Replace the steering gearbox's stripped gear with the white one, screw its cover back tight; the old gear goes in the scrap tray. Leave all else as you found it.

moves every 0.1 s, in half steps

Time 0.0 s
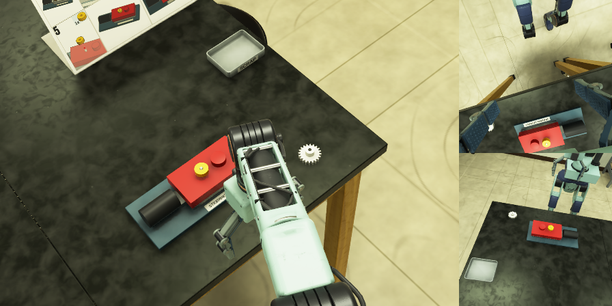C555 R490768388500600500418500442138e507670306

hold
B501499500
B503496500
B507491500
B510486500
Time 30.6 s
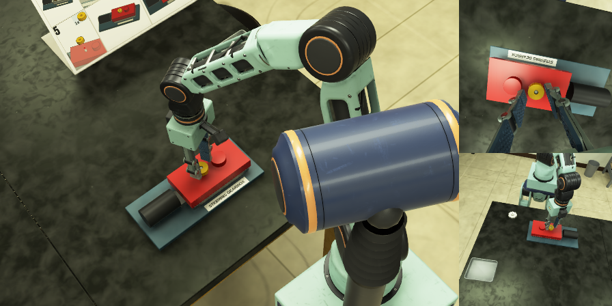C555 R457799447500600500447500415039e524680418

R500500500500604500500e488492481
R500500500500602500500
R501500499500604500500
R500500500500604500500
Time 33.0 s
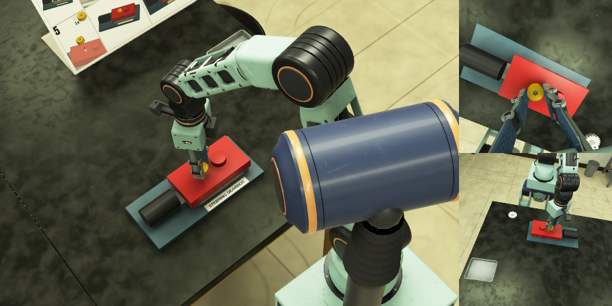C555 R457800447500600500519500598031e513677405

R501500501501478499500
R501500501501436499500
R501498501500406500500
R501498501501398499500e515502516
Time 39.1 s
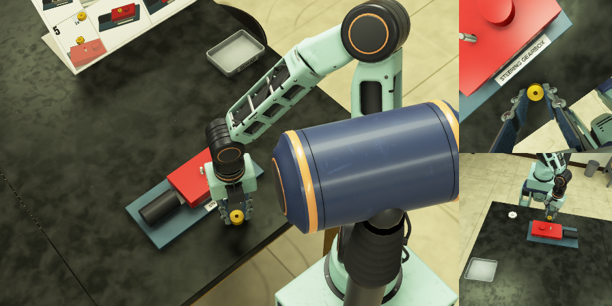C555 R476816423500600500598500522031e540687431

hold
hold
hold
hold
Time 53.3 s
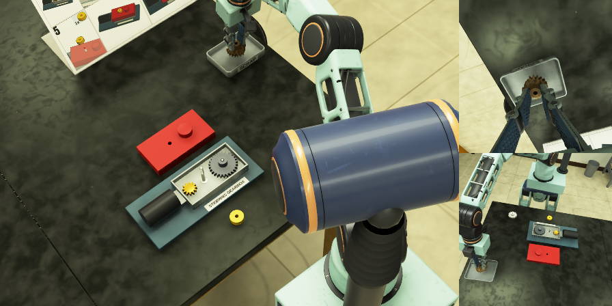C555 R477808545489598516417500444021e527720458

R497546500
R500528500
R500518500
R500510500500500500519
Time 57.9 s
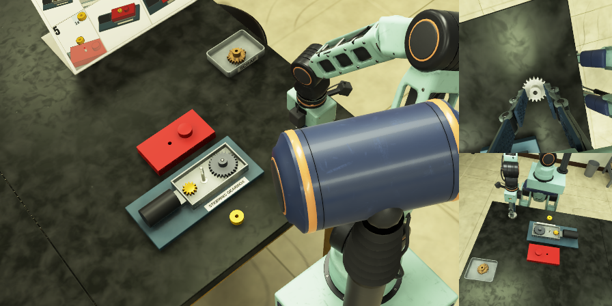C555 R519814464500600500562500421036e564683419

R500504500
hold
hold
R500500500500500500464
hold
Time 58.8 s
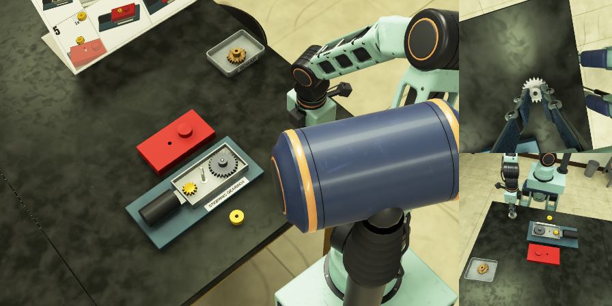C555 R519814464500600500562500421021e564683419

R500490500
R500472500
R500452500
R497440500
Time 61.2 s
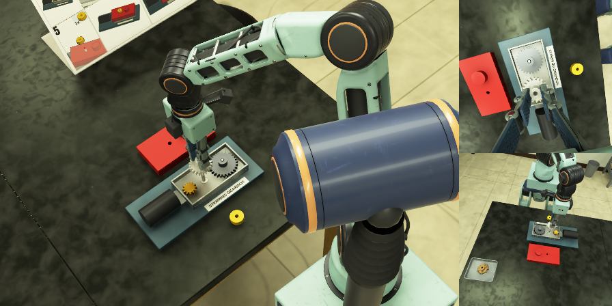C555 R457793447500600500562500421021e532682425

R500508500500502500500
R500514500
R499518499
R500524500
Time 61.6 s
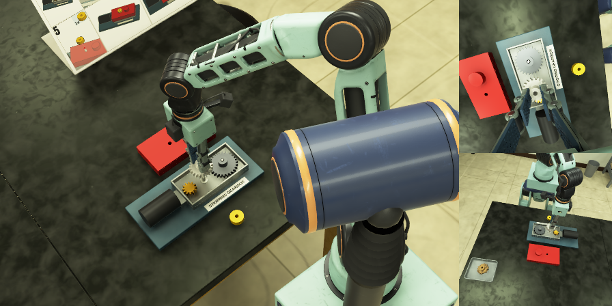C555 R457796447500600500561500421021e531683426

R500530500
R500534500
R500536500
R500532500
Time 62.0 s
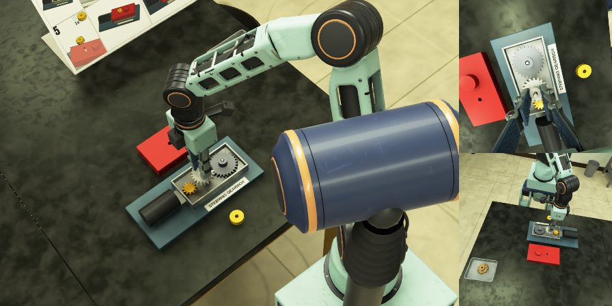C555 R457804447500600500561499421021e529686430

R500526500
R501520499
R500518500
R500512500
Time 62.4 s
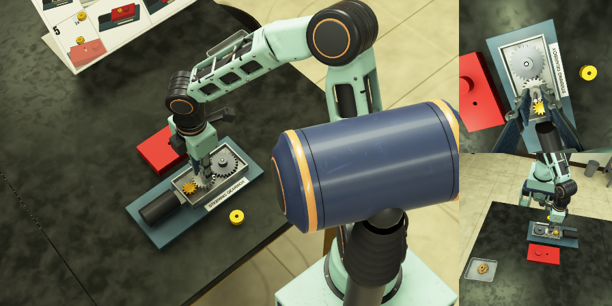C555 R457808447500600500561500421021e527687432

hold
hold
R500506500500500500515
hold
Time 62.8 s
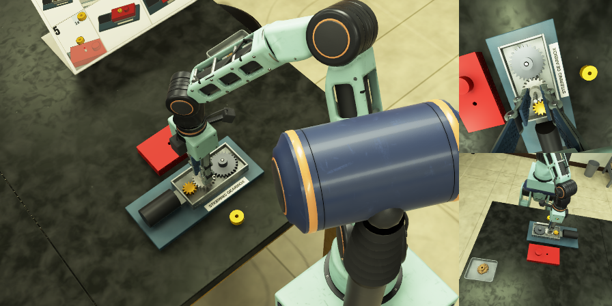C555 R457808447500600500561500421027e527687432

hold
hold
R500490500
R500476500
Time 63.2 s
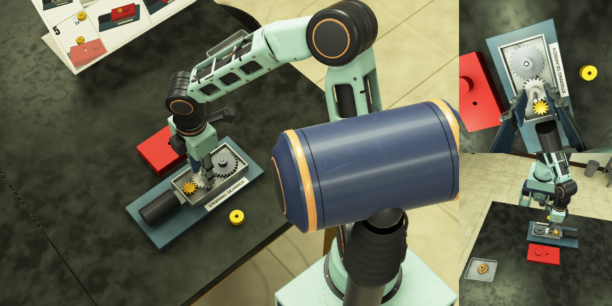C555 R457807447500600500561500421036e527687431

R500458500
R500442500
R497446511500500500516
R488464534e507508513
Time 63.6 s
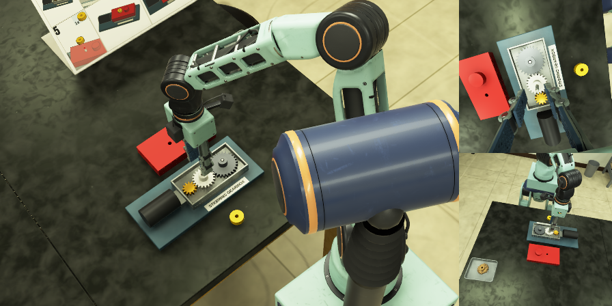C555 R456796449500600501561501421043e530683426

R481486556e496526537
R475496573
R472498578
R472500581500500500500
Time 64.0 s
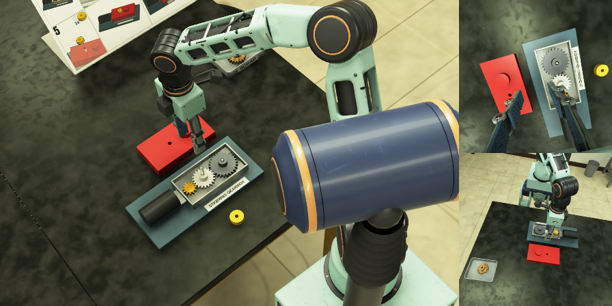C555 R451795465500600500561500421052e528690435

R473506580
R473512577
R477522569
R483536549
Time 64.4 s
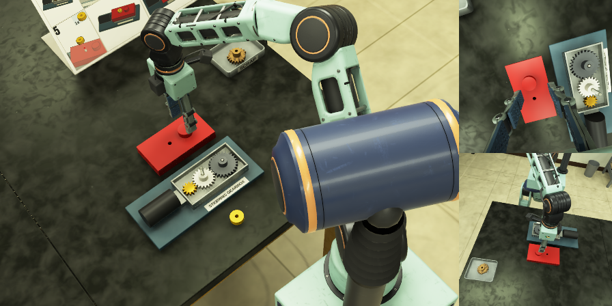C555 R445798480500600499561499421052e522700444

R491534528
R497518511
hold
hold
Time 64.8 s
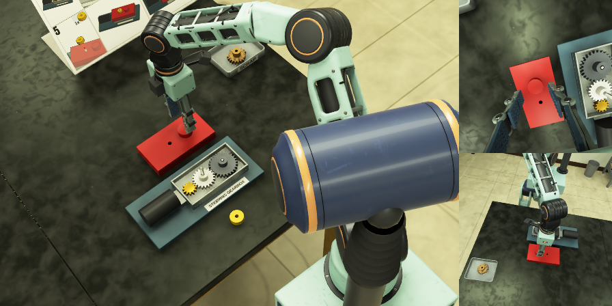C555 R445802482500600500561500421052e520704447

hold
R500516500500500500496
R501530499
R501536499
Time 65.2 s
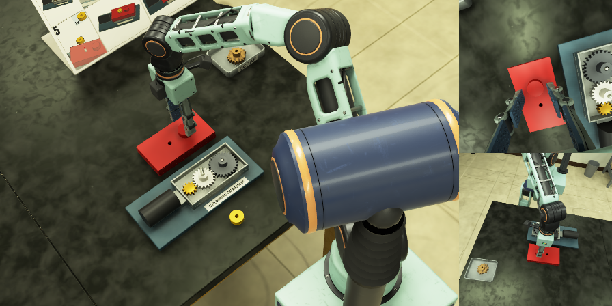C555 R445806482500600500561499421048e520705447

R500534500
R500524500
R500514500
Re504506504
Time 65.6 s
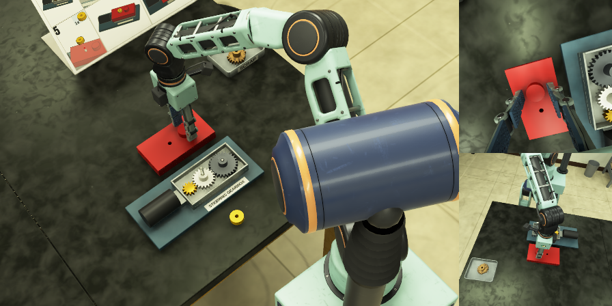C555 R445811482500600500561500421048e519707449

hold
hold
R500500500500500500460
R500500500500500500460
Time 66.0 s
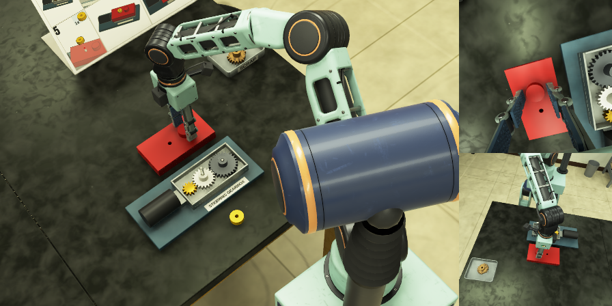C555 R445811482500600500561500421046e519707449

R499500501500500500460
R500500500500500500464
R500500500
hold
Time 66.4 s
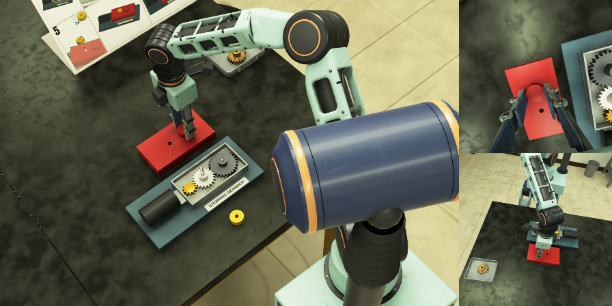C555 R445811482500600500561500421034e519707449

R500498500
R500484500
R500466500
R501446499
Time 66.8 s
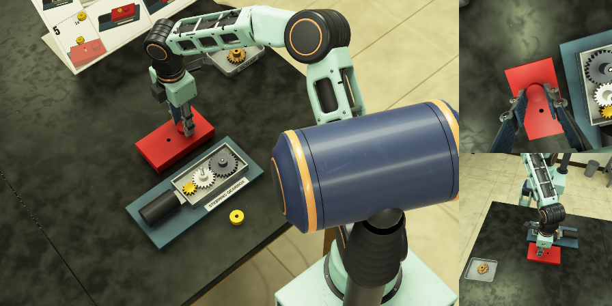C555 R445806482500600500561500421034e520706448

R504430496
R512418483
R524414467
R541440445e547444456
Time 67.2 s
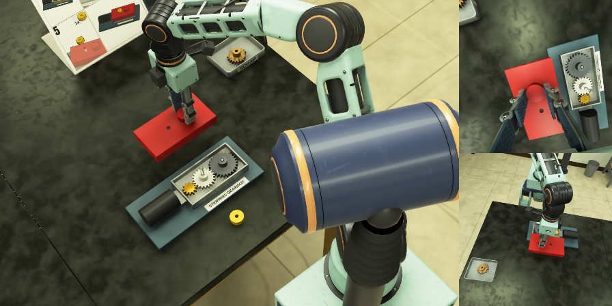C555 R449789477500600501561501421034e524696441

R555472427e554444449
R564492419e553446439
R562500417e546450435
R553512428e534462446
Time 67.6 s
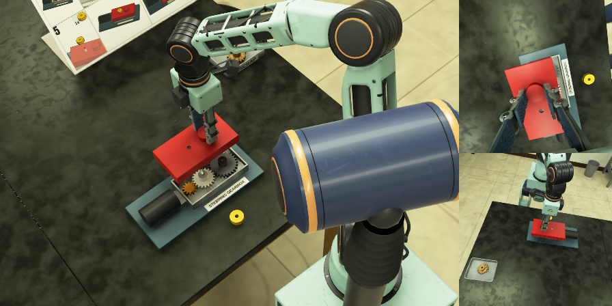C555 R462787460500600501561501421034e535684428

R540524449
R522540471
R507544490
R500530500
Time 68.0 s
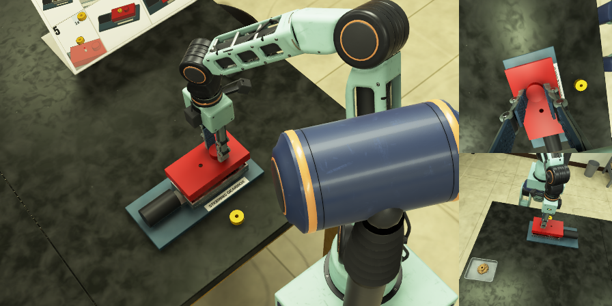C555 R466796454501600499561499421034e537682425

R500510500
hold
R500498500
hold
hold
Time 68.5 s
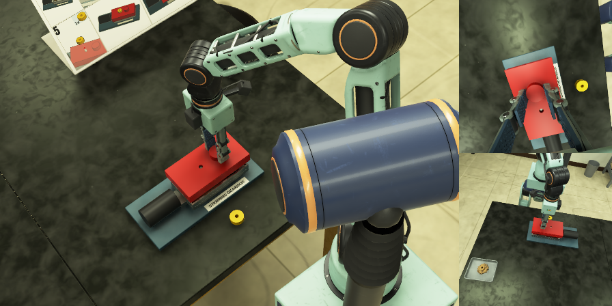C555 R466796454500600500561500421034e537682425

R500504500
R500512500
R500516500
R500518500
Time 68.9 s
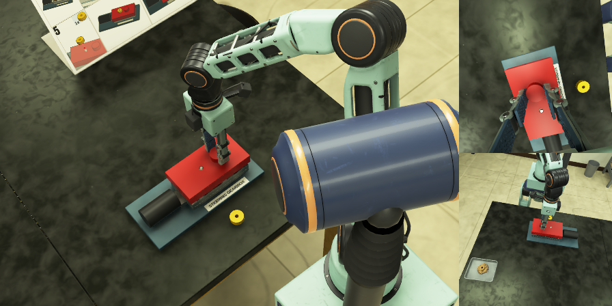C555 R466798454500600500561500421034e537683427

R500518503
R501514504
R503508500
R503504497501500501500
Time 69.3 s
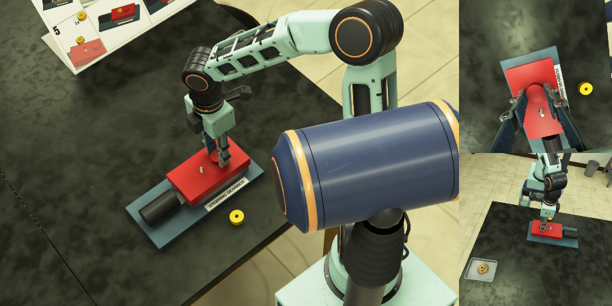C555 R466801455500600500561500421034e536684428

R502504496
R499504496
R496504498
R496500501
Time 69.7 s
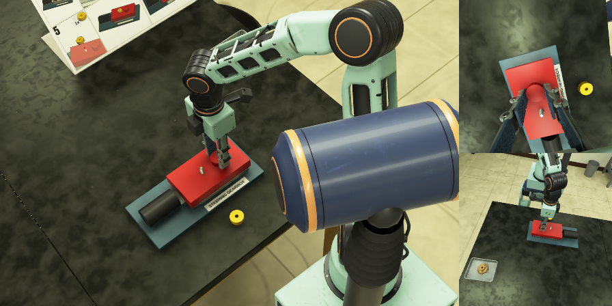C555 R466802454500600500561500421034e536684428

R497504503
R501508501
hold
R500504500
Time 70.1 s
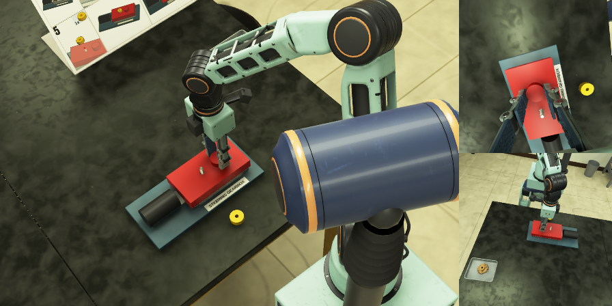C555 R466802454500600500561500421034e535685429

hold
hold
R500504500500500500515
hold
hold
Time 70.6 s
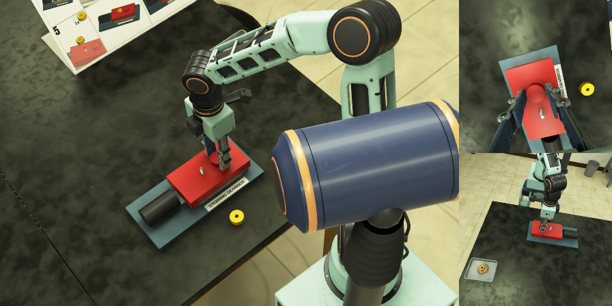C555 R466803455500600500561500421046e535685429

hold
hold
hold
R500488500500492500500
R500468500500476500500
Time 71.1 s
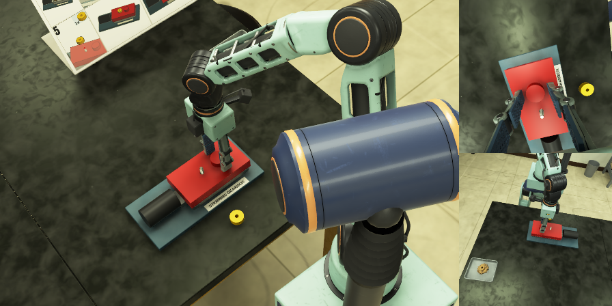C555 R466802454500600500563500422050e536685429

R505462490500466500500
R509472475500462500500
R514486457500462500500e522488480
R517492443500462500500e522486474
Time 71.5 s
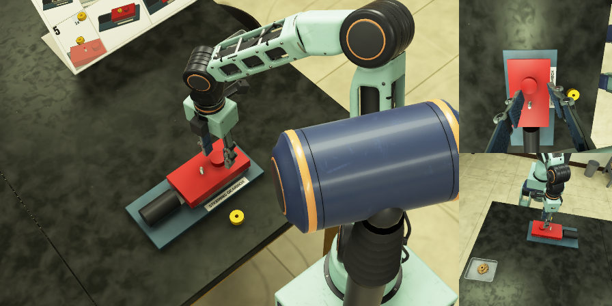C555 R468796449500600500582500442050e540682424

R519498436500464500500e521484470
R519500433500464500500e518484469
R519502433499462499500e519488474
R518506434499464499500e518492481
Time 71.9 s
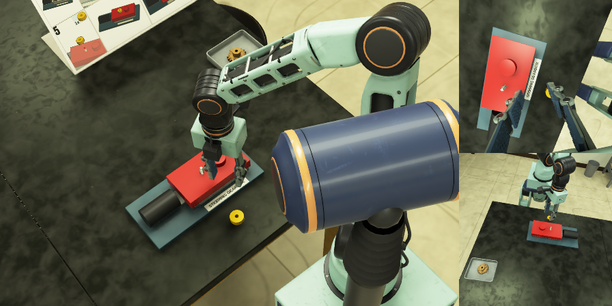C555 R472795435500600501595500468050e545678417

R518520440499464499500
R514538451499464499500
R508550468497462500500
R503550483499462501500
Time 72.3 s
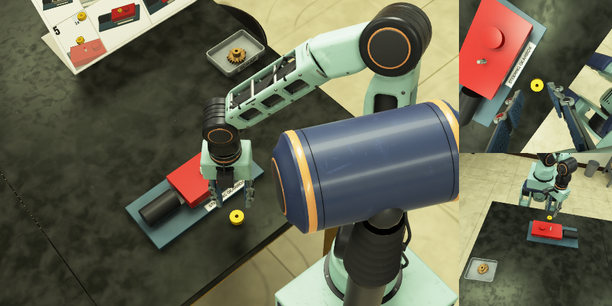C555 R475803424500600500600500495050e545679419

R502538493499472501500
R501516499500488500500
hold
R500500500500500500500
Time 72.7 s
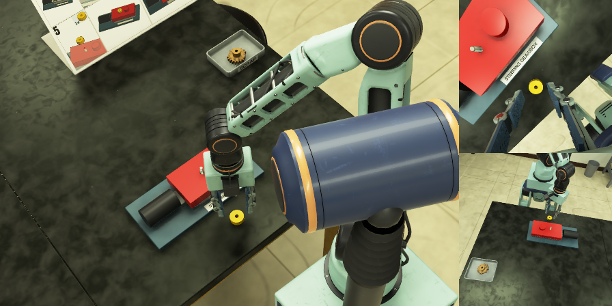C555 R475808423500600500600500508050e543681423

R500500500
R500508500500492500494
R501520501500478500500
R500530500500466500500
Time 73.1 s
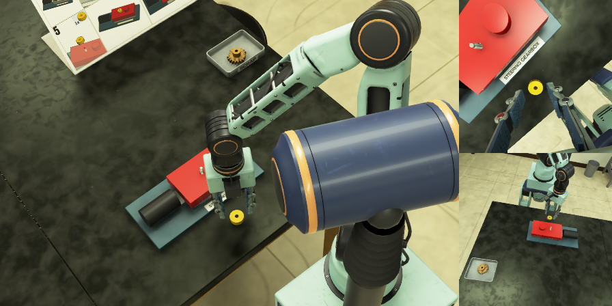C555 R476810423500600500599500516044e542683426

R500532500500464500500
R501526499500472500500
R500516500
R500508500
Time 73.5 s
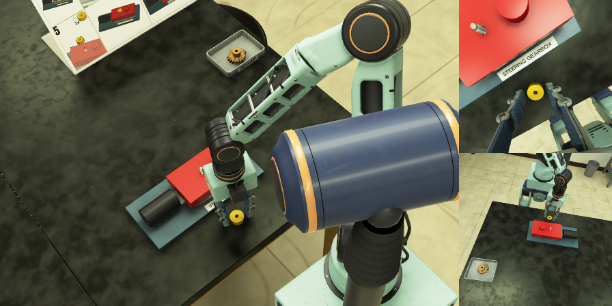C555 R476815423500600500594500535044e540687431

hold
hold
R500500500500500500460
R500500500500500500460
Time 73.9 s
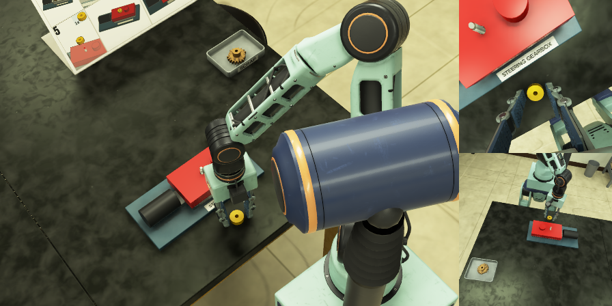C555 R476816424500600500594500535040e540687431

R500500500500500500460
R500500500500500500464
hold
hold
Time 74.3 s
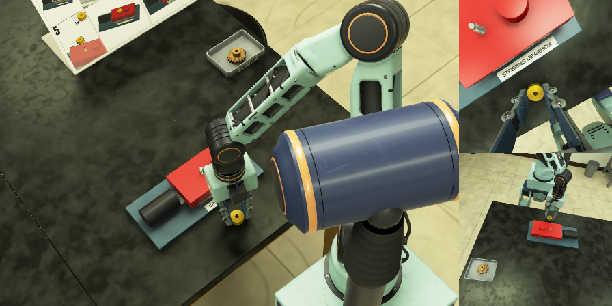C555 R476816424500600500594500535030e540687431

R500496500500498500500
R500482500500484500500
R500466500500470500500
R501460501500464500500
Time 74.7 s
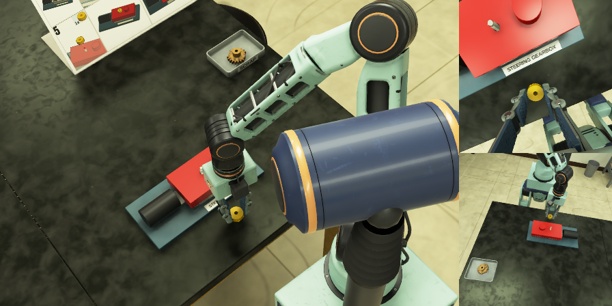C555 R475812423500600500589500546030e543686431

R499460501500464500500
R497454503500464500500
R497448506500466500500
R493448510499466499500
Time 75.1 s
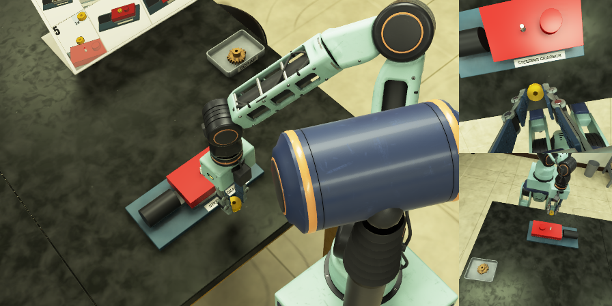C555 R475802424499600500573500568030e551688431

R487450518499464499500
R479460525499464499500
R475470532500466500500
R469482540500466500500
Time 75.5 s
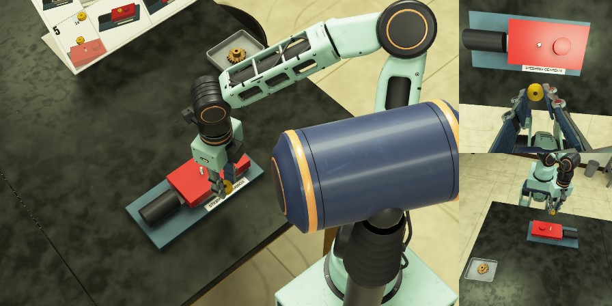C555 R470792430500600499550501587030e554692436

R466494543500464500500
R465500544503464500500
R465500544503466500500
R465502544501466501500
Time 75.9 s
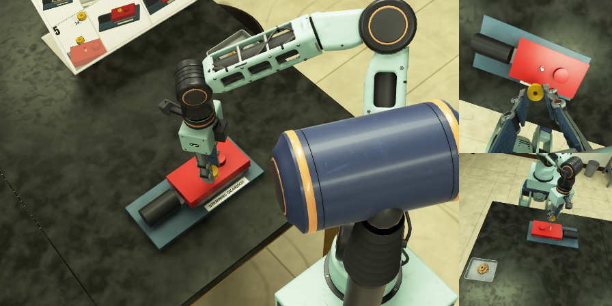C555 R462792440501600499524500597030e548699444

R466506543501466501500
R473510536501464501500
R479514528501466501500e486540532
R488510514501482501500e494530522
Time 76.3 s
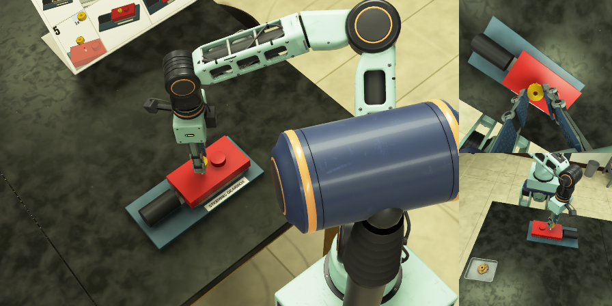C555 R457794447500600499500501600030e544707451

hold
hold
R500500500
hold
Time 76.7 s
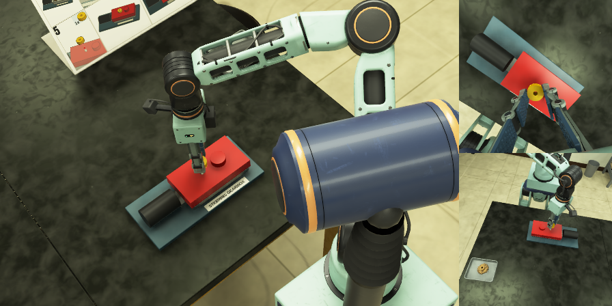C555 R457794447500600500499500600030e544708452

R500506500
R499510499
R499516499500498500500
R500520500
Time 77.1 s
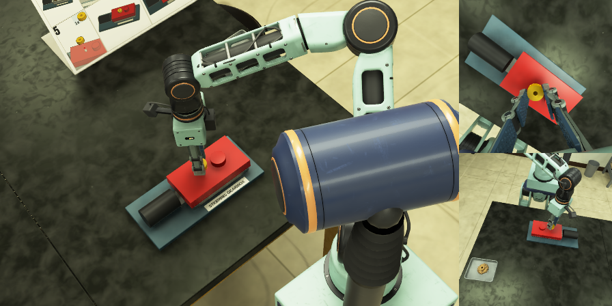C555 R457797447500600500499500600030e543709453

R501520501
R500522500
hold
R500504500
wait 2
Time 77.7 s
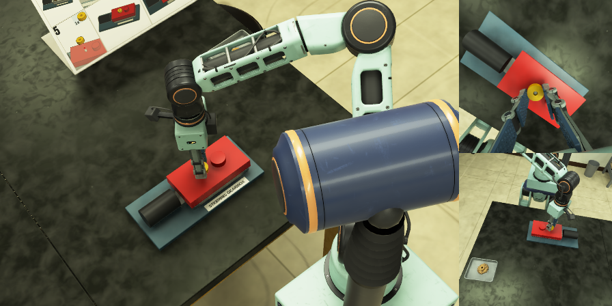C555 R457800447500600500499500600030e543710453

R499502501500546500500
R499502501500590500500
R499504501500606500500e488462473
R499504501500606500500
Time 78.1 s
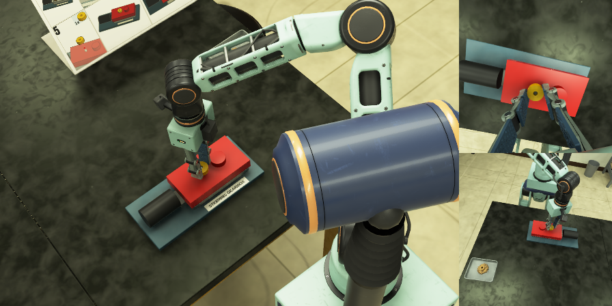C555 R457800447500600500550500587030e541704449

R499502501500608500500
R499502501500608500500
R499502501500608500500e483464464
R499502501500606500500
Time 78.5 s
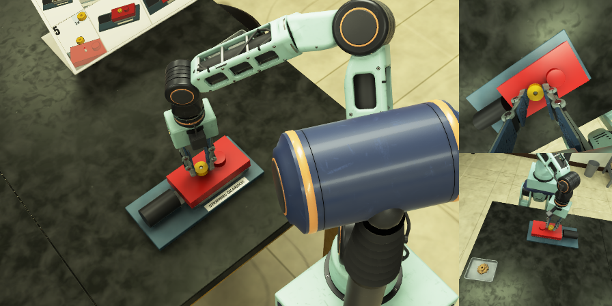C555 R457800447500600500597500523030e537695441

R499502501500608500500
R499502501500608500500
R499502501500606500500
R499502501500606500500e479474465
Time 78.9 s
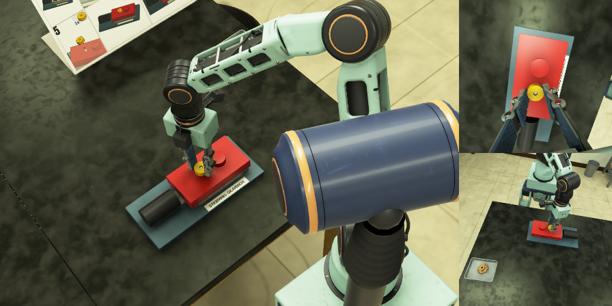C555 R457800447500600500584500446030e532687432

R499502501500608500500
R499502501500608500500
R499504501500606500500
R499502501500608500500
